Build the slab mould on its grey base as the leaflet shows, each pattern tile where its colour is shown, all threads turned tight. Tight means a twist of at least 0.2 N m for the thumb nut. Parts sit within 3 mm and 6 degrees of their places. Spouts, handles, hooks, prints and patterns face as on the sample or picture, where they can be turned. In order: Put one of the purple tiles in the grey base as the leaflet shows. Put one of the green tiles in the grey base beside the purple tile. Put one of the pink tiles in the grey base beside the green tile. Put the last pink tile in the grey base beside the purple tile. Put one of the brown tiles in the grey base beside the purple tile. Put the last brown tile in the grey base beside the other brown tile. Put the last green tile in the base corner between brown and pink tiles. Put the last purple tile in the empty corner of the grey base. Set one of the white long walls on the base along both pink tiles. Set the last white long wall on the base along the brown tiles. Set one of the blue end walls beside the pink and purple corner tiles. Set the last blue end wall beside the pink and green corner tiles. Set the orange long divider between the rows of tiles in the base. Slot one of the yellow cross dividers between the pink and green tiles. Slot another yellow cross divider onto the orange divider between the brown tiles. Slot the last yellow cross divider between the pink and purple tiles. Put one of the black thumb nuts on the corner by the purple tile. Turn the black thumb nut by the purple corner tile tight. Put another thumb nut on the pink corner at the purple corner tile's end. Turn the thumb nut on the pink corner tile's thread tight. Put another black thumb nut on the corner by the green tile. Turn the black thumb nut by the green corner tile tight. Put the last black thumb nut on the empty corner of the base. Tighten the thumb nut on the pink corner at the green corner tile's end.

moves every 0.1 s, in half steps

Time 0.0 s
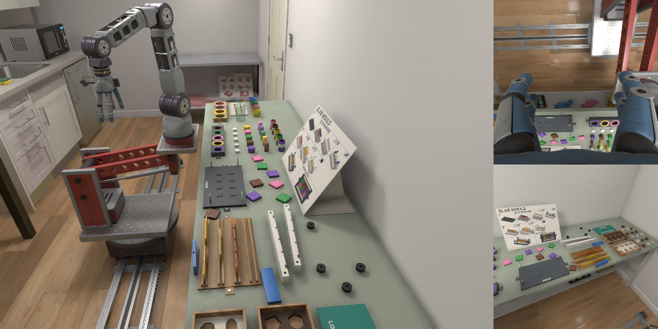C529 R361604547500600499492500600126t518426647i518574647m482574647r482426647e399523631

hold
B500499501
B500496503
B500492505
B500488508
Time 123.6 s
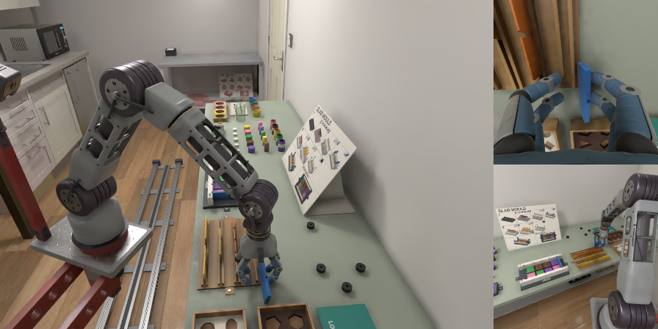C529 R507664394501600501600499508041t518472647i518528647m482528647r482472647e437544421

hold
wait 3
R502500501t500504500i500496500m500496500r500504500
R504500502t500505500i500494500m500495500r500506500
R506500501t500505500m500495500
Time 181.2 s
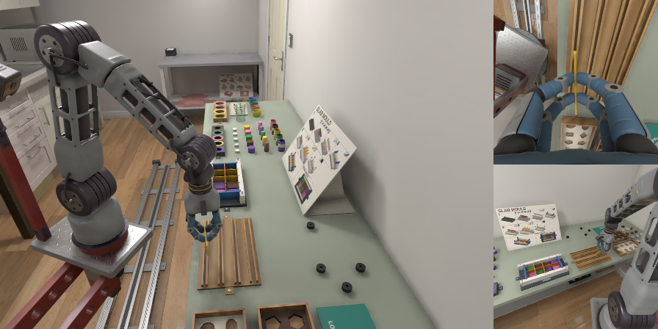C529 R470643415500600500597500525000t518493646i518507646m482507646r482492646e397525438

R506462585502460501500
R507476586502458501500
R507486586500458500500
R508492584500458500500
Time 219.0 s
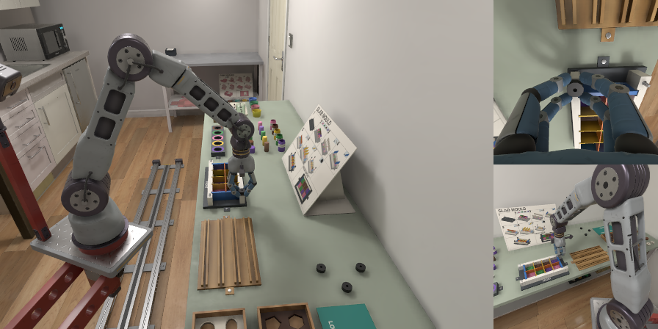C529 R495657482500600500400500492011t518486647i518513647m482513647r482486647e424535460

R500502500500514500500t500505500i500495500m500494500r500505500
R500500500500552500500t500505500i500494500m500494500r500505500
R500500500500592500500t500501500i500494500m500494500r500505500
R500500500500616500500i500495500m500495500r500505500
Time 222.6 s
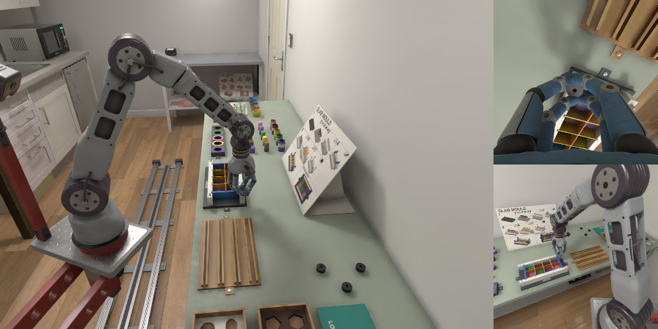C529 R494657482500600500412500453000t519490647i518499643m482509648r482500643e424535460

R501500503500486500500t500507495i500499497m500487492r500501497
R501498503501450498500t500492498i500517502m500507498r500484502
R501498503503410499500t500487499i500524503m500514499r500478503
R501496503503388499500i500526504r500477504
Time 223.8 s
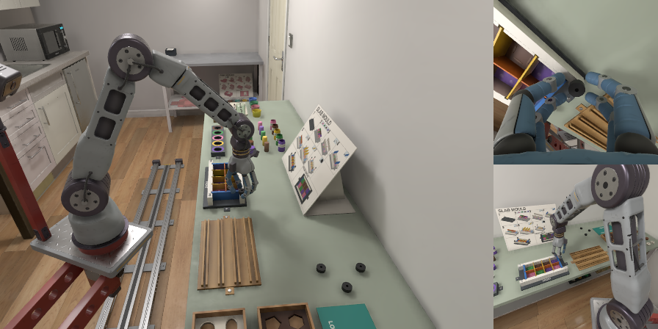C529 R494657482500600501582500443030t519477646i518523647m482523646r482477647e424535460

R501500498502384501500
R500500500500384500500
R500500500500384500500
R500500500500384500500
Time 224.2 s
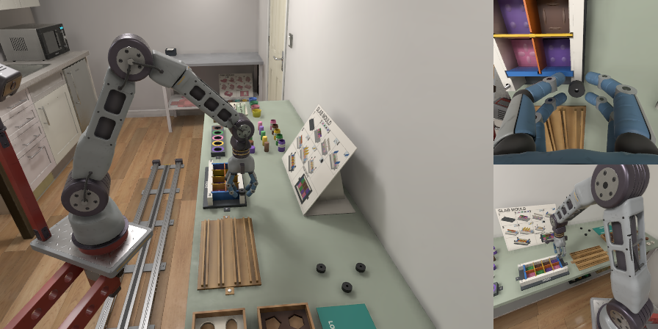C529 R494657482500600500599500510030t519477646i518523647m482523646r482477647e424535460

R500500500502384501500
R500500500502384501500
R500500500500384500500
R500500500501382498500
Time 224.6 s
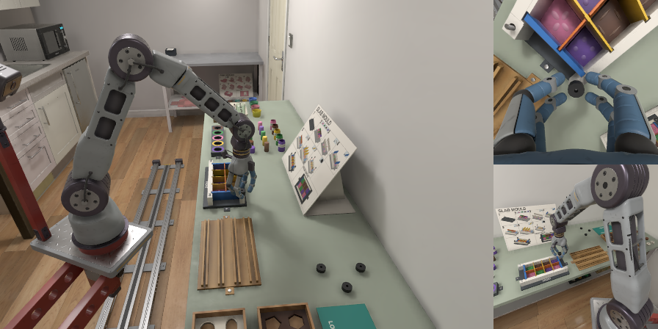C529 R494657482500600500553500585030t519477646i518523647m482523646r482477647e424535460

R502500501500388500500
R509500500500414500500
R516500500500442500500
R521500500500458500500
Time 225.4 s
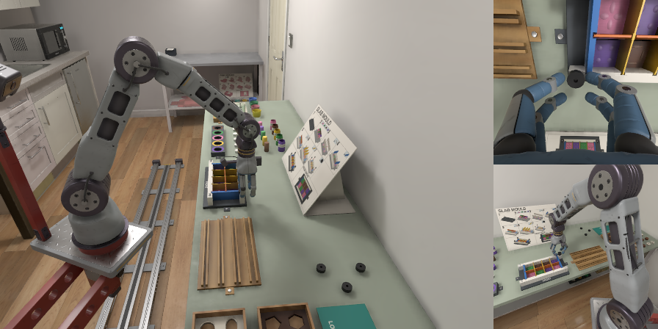C529 R499657483500600500487500599030t519477646i518523647m482523646r482477647e427537461

hold
Rt500501500i500498500m500498500r500502500
Rt500504500i500495500m500495500r500505500
Ri500495500
Rt500504500i500495500m500495500r500505500
Rt500499500i500500499m500495500r500505500
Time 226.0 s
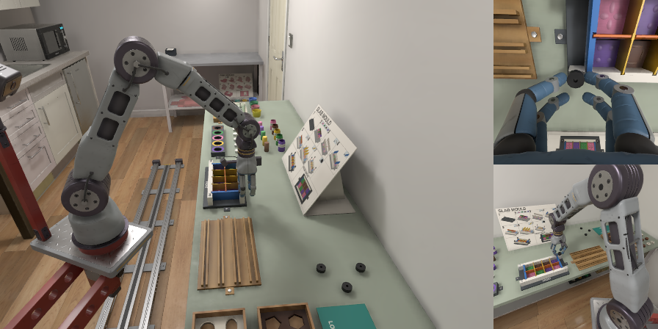C529 R499657483500600500487500599024t519480646i518520647m482518647r482482647e427537461

Ri500500499m500495500r500505500
Rm500495500r500505500
Rm500495500r500505500
Rm500495500r500505500
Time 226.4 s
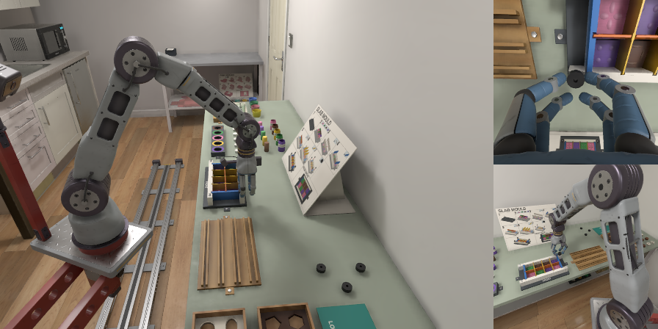C529 R499657483500600500487500599026t519479646i518521647m482512647r482488647e427537461

Rm500495500r500505500
Rm500495500r500505500
Rm500495500r500505500
Rt500505499i500492498m500493497r500507497
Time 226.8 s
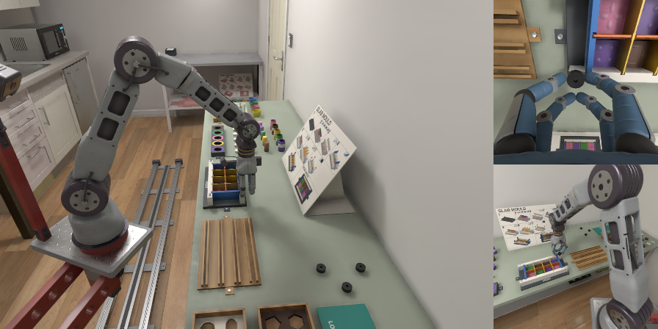C529 R499657483500600500487500599026t519479646i518521646m482507647r482493647e427537461

Rt500517494i500476490m500478487r500522487
Rt500526488i500463480m500466475r500534475
Ri500464480
R502498501500502500500t500526487i500461478m500465475r500536475
R501498498500516500500t499528485i500459475m500462472r500538472
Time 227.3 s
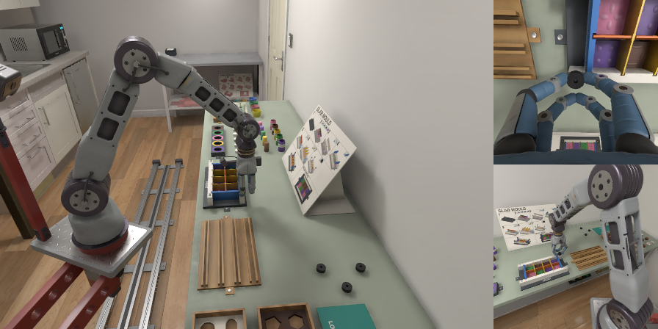C529 R499657483500600500488500599019t519482645i518518646m482505645r482495645e427537461

R502498496500532500500
R501498494500542500500
R502498492500544500500t501528485
R502498492500544500500
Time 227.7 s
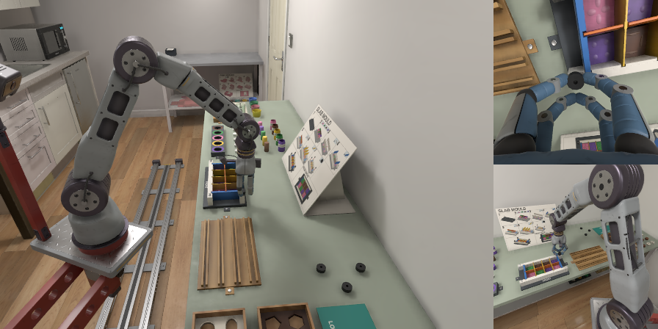C529 R498657482499600500512500599018t517483645i518517646m482504645r482495645e427537460

R504498493501544498500
R502498492501544498500
R502498492500542500500
R503498495500528500500
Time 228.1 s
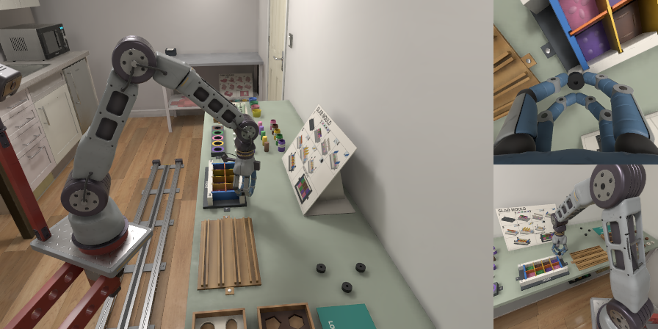C529 R498657481500600501540500592018t518483645i518518646m482504645r482495645e427536460

hold
hold
hold
R500498496498518499500
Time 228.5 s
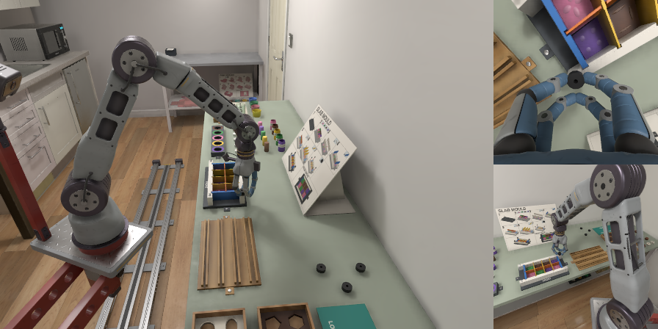C529 R498657480500600501544499590019t518483645i518518646m482504645r482495645e427536459

R499498493498536499500
R498498492500544500500
R499498493500542500500
R502498492500528500500
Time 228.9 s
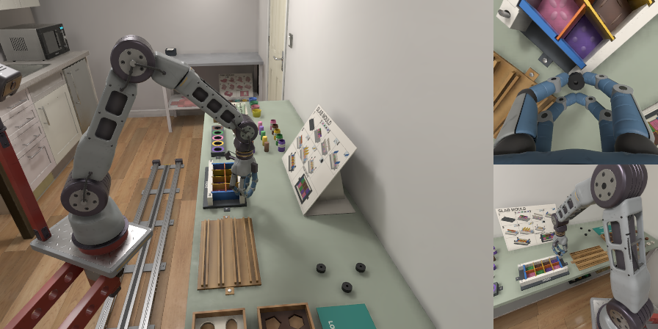C529 R497657480500600501565500576017t519484645i518517646m482504645r482495645e426536459

hold
hold
Rt500520490i499468483m500470480r500530480
Rt500507498i500488496m500489495r500511495
Rt500499500i500500501m500500501r500500501
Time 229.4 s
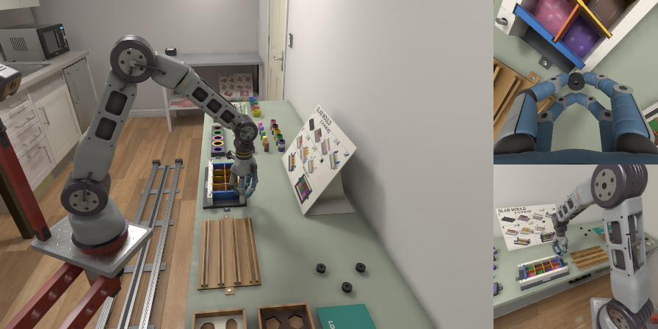C529 R497657480499600501568500573018t519484645i518518646m482505645r482495645e426536459

Ri500501500m500501500r500499500
Rt500500499
Rt500500499i500499499m500500499r500500499
Rt500498500i500500499m500502499r500498499
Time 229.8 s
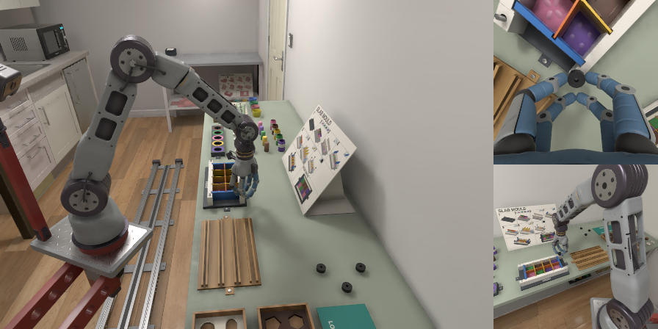C529 R498657479500600501569500572024t519481645i518522647m482507646r482493646e426536459

Rt500493501i500504499m500507500r500493500
R500500500t500491501i500504499m500512500r500488500
Rt500494501i500504500m500513501r500487501
Rt500499501i500501501m500510501
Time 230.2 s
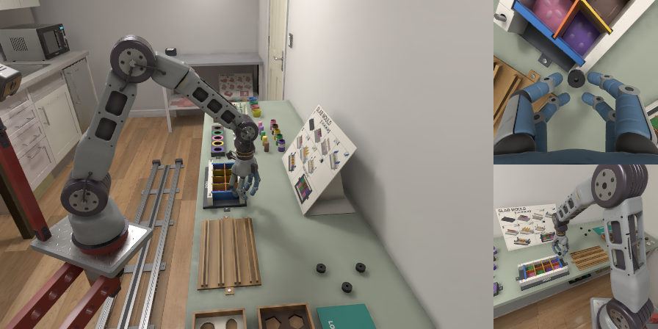C529 R498657479500600500569500572036t519473646i518526646m482519646r482481646e426536459

Ri500499501r500495501
Rt500502500i500497500
Rt500503500
Rr500499500
Ri500499500
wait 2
Rt500503500i500497500m500497500r500504500
Rt500505500i500496500m500495500r500505500
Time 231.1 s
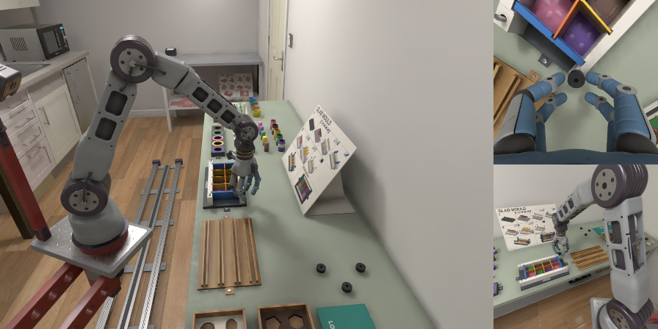C529 R498657479500600500569500572029t519478646i518522646m482522646r482478647e426536459

Ri500496500r500505500
Rt500505500i500501500m500495500r500505500
Rt499500500i500501500m500495500r500505500
Rm500495500r500505500
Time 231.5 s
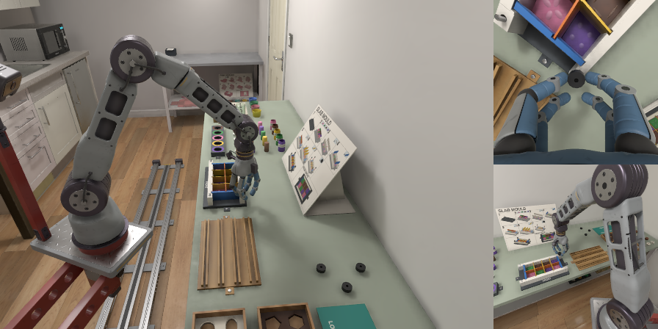C529 R498657479500600500569500572025t519482647i518522647m482516647r482484647e426536459

Rt500499500m500495500r500505500
Rm500495500r500505500
Rm500495500r500505500
Rm500495500r500505500
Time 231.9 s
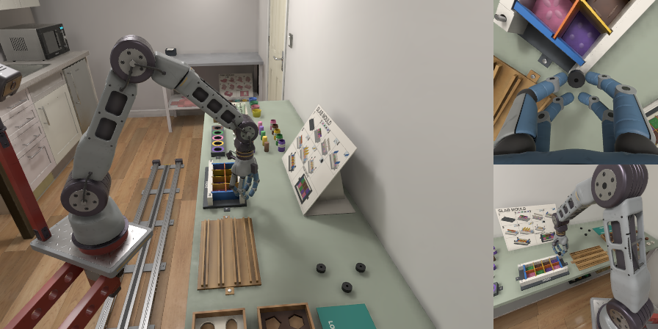C529 R498657479500600500569500572026t519480647i518522647m482510647r482490647e426536459

Rm500495500r500505500
Rt500501500i500499500m500497500r500503500
Rt500513495i500482494m500484492r500516492
Rt500502500i500498500m500498500r500503500
Rt500507498i500490497m500490495r500511495
Rt500518492i500474488m500474485r500526484
Rt500529484i500460477m500461471r500539470
Rt500530483i500458475m500460469r500540469
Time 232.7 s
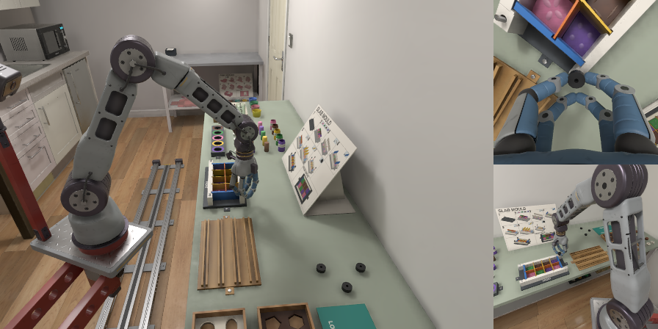C529 R497657479500600500569500572019t519484646i518519646m482505646r482496646e426536459

hold
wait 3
R501498498500510500500
R499498497500526500500
R498498495500538500500
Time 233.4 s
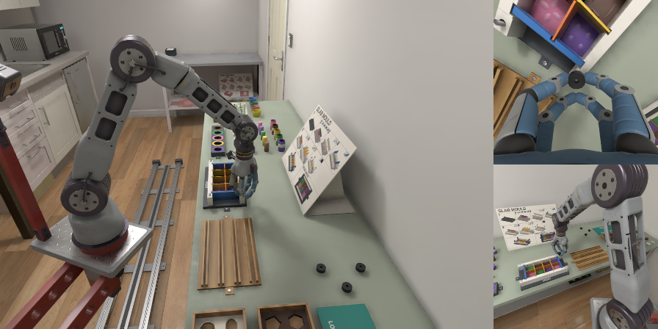C529 R497657479500600500574500567019t518484646i518519646m482505646r482496646e426536459

R497498494500542500500
R496498495500542500500
R495498497500542500500
R496498498500534500500
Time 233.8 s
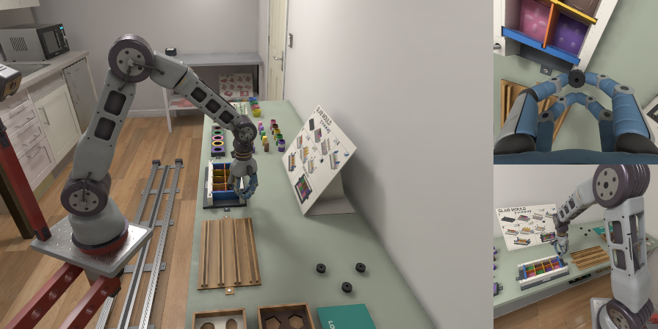C529 R496657478500600501590500544019t517484646i518519646m482505646r482496646e425535458

R498498499500520500500
hold
hold
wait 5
R500496500t501515493i499477490m500478487r500522487
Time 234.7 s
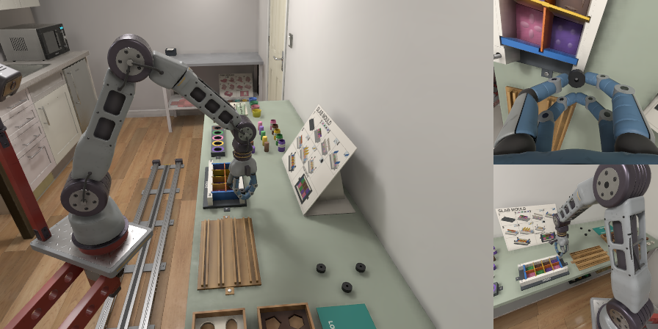C529 R496657478500600501593500537019t517484646i518519646m482505646r482496646e425535458

Rt500501500i500499500m500499500r500501500
R500496500t500499500i500501500m500501500r500499500
hold
R500498500t500500499m500500499r500500499
Rt500500499i500500499m500500499
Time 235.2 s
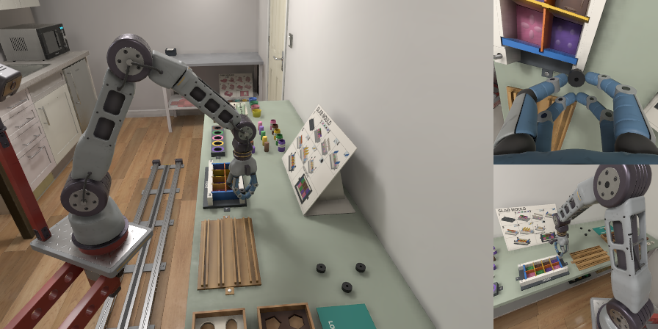C529 R496656478500600501593500536025t517481646i518522646m482507646r482493646e425535458

R500498500t500496500i500504500m500504500r500496500
R500496500t501492500i500508500m500511500r500489500
R500488500m500514500r500486500
R503480495500502500500t501497500i500503500m500512500r500487500
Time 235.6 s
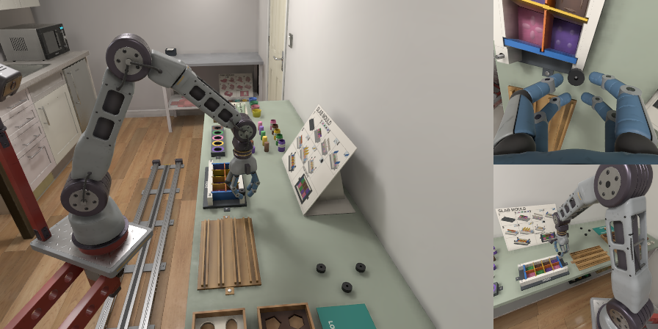C529 R496655478500600501593500536039t518474646i518529646m482518646r482482646e424535458

R517468473500508500500
R537464445500516500500t501502500i500498500
R555470421500522500500t500502500i500497500
R564482408499526502500i500497500
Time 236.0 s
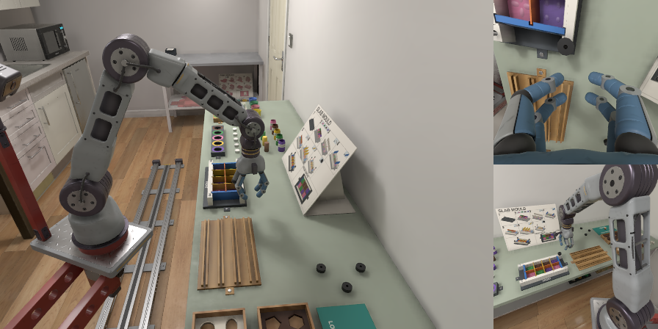C529 R502649469500600501596500527036t518475646i518527646m482523646r482477646e425535454

R567490402499530502500i500497500
R568494401500530500500i500497500
R568496401498530499500
R568500401498528499500
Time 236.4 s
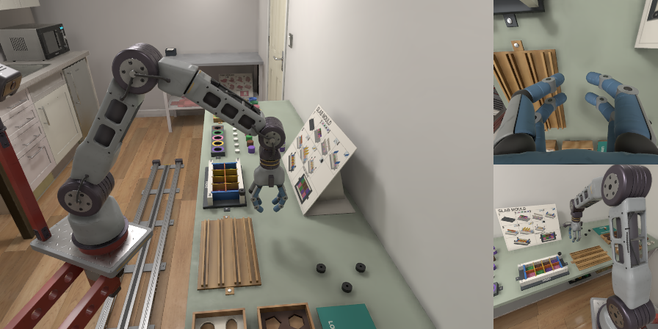C529 R518647446499600501600501504032t518476646i518524646m482523646r482477646e434539446

R568502401498528499500
R568502401500530500500
R570504401500530500500
R568508401498530499500
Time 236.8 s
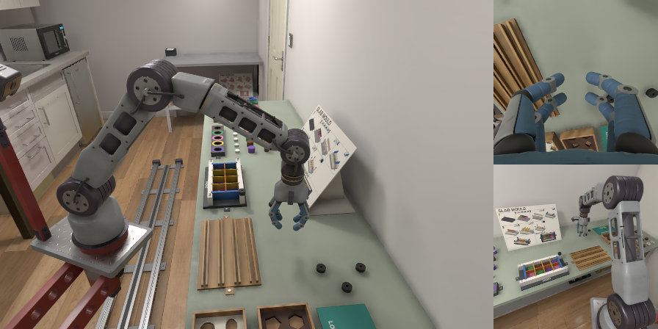C529 R532648426499600501599501483031t518476646i518523646m482523646r482477646e444547437

R567512402498528499500
R566518404498528499500
R565530406500528500500
R559542414498526499500
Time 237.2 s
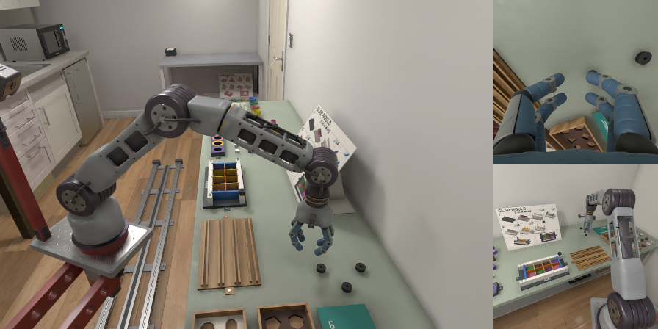C529 R545652406499600501593501464031t518476646i518523646m482523646r482477646e456560427

R543550439498518499500
R524548465498510499500
R509530487
R503512495
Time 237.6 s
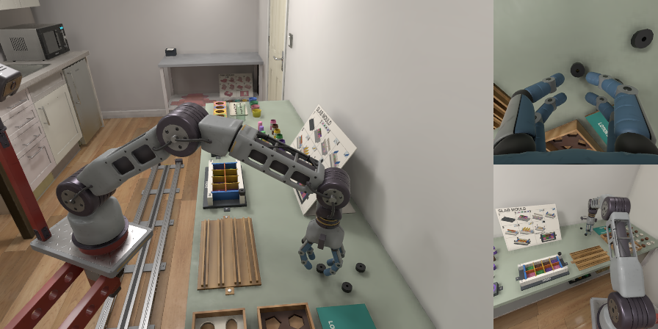C529 R549660399499600501591501458031t518476646i518523646m482523646r482477646e462570422

hold
hold
R499500502
hold
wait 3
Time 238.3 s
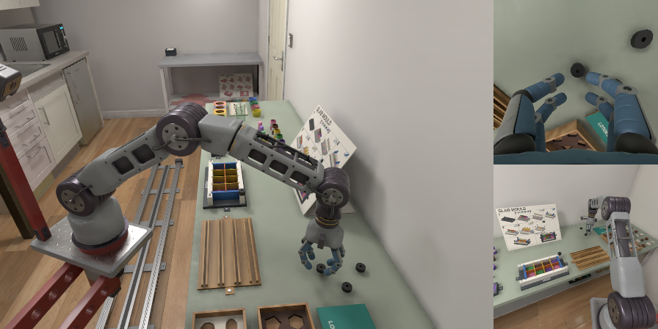C529 R549660399500600500591500458031t518476646i518523646m482523646r482477646e462570422

R503510499
R505522498
R504532500
R502532501
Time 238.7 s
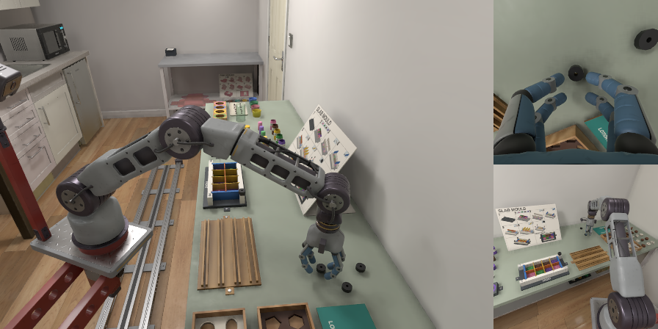C529 R550665399500600500591501458031t518476646i518523646m482523646r482477646e464572422

R500532500
R500528500501500498500
R498518499
hold
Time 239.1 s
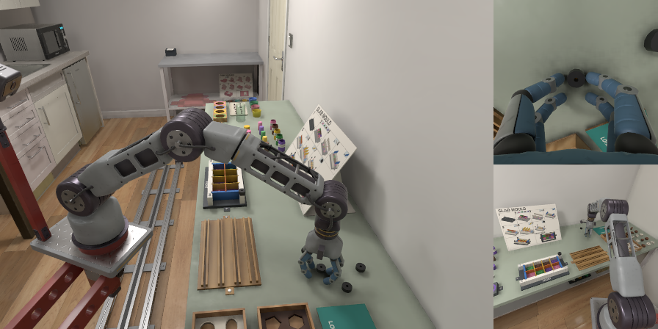C529 R550669399500600501591500458031t518476646i518523646m482523646r482477646e464573422

Rt500501501
Rm500501501
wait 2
R500500500t500502500m500499501r500501501
Rt500506499i500496500m500496500r500504500
R500500500t500506500i500492501m500495500r500505500
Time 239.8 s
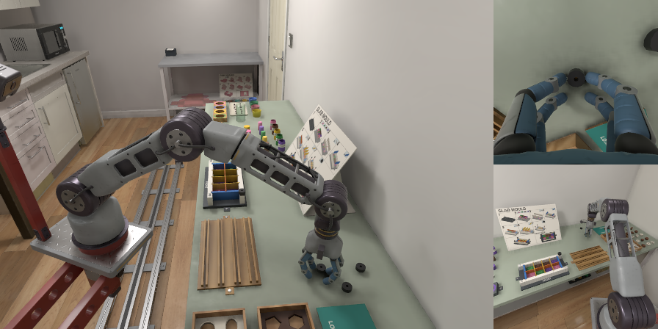C529 R550669399500600501591500458025t518480646i518522646m482521647r482478647e464573422

R500500500t500505500i500496501m500494500r500505500
Rt500499500i500501500m500495500r500505500
Rt500502499i500498499m500499500r500502500
Rt501507497i500489496m500493497r500507497
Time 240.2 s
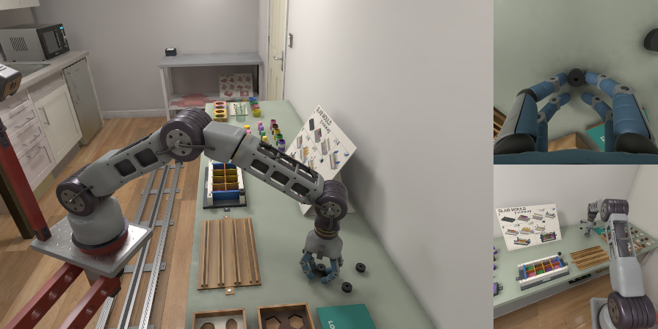C529 R550669399500600501591500458024t518481647i518521647m482516647r482483647e464573422

Rt500513496i500482494m500486494r500513494
Rt500515494i500477491m500482492r500517492
R500496500m500488495r500512495
R499476502500498500500
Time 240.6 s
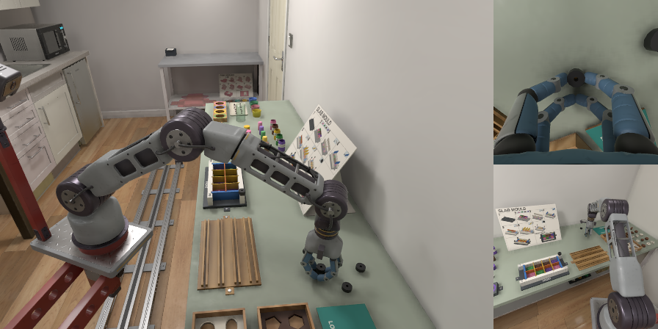C529 R550668399500600501591500458020t518483646i518519646m482505642r482494642e464573422

R493454508500496500500t500515495
R475432525500486500500
R453426545500476500500
R436432563500466500500
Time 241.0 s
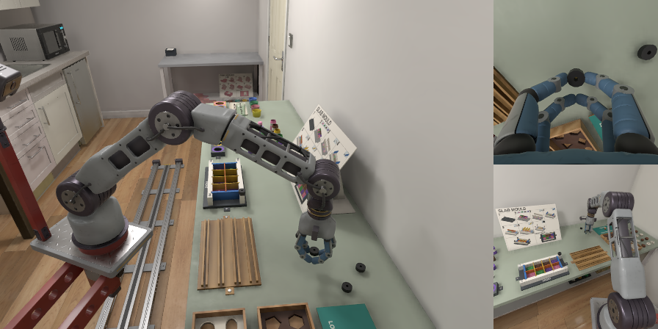C529 R544655405501600501595499469020t518483647i518519646m482506642r482494642e458564425

R427452572502462501500
R423468574501460503500
R420478575499458502500
R422486576500458500500
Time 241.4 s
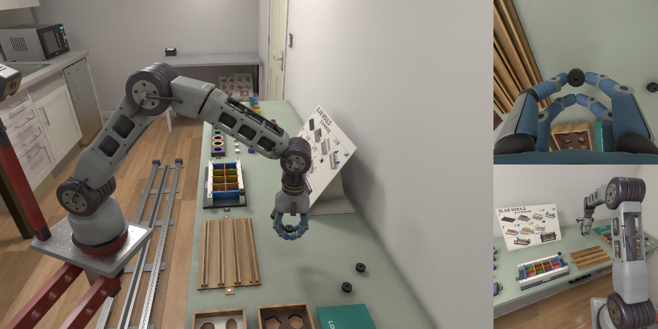C529 R528649421500600500600500498020t518483647i518519646m482506642r482494642e445548433

R422492576502460501500
R423496574502460501500
R423498574502458501500
R422498576500458500500
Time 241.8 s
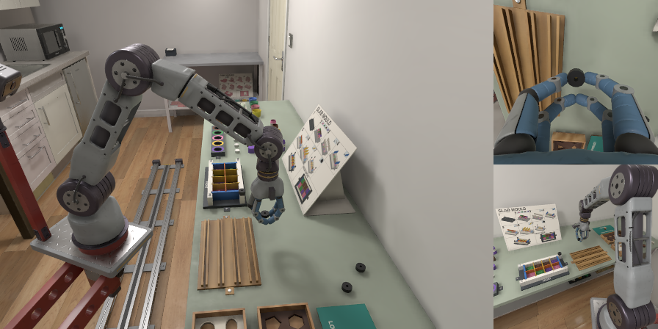C529 R514648434500600501597500523020t518483647i518519646m482506642r482494642e433539440

R422500576500460500500
R421500573502460501500
R423500574502460501500
R423500574502458501500
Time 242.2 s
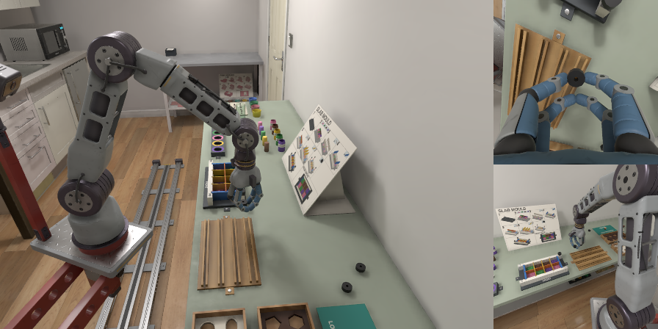C529 R497648451500600501585499552020t518483647i518519646m482506642r482494642e421532446

R422500576500458500500
R423504574499460502500
R423504574500460500500
R423508574502460501500
